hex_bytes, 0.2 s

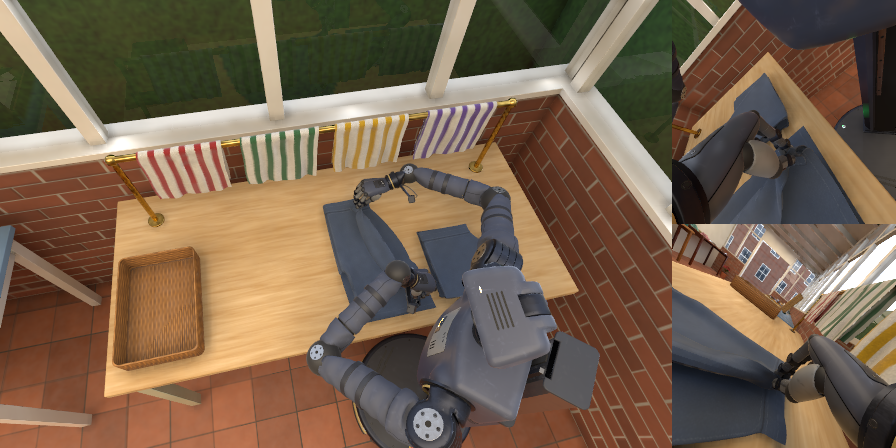R 127 1217 780, -50 85 -15, -81 -53 -25, 0, tips 17 36 125, 21 51 126, 6 50 126, -13 47 121, -27 49 109. L 314 1196 417, 0 100 0, -99 0 -17, 0, tips 17 -36 125, 22 -51 126, 9 -52 126, -13 -48 122, -27 -49 109. Base. Camera 1273, 3 87 50, 100 -3 0

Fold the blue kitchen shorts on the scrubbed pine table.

7F877686B7AD84B77CFFF80080080080080080080080080080080080080080080080779C92D7F180584DFFF800800800800800800800800800800800800800800800800800800
